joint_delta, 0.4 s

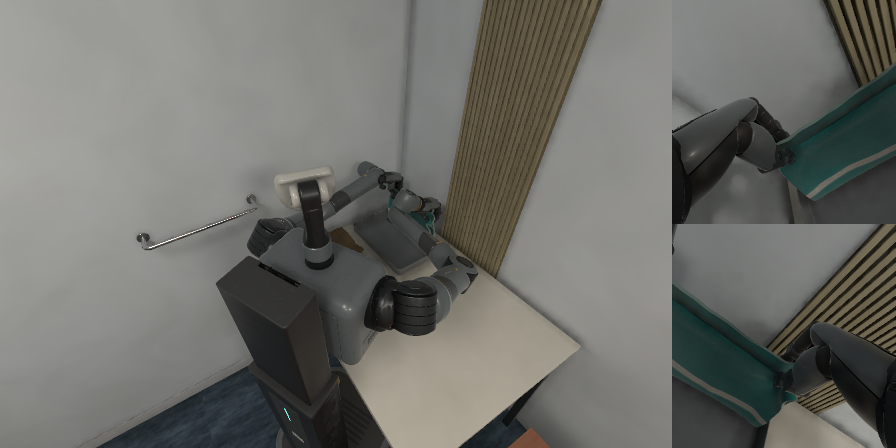R joints 60 21 -62 76 10 -87 88, 710 -34 177, 23 -12 -97, 87 -41 26, 2, tips 16 33 124, 24 52 125, 6 53 125, -13 48 121. L joints 53 26 -26 60 48 -49 -5, 806 159 179, 23 -12 -96, -87 42 -26, 2, tips 17 -32 124, 24 -50 125, 6 -51 126, -13 -47 121. Torso joints 604. Base. Camera -321 -354 1034, 60 48 -64, 57 -82 -8

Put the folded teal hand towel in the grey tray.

R481495482494483514522498t507539480i498476488m500488493r500500500 L472497498506494522493498t505458480i498523488m500514492r500500500 B500500500
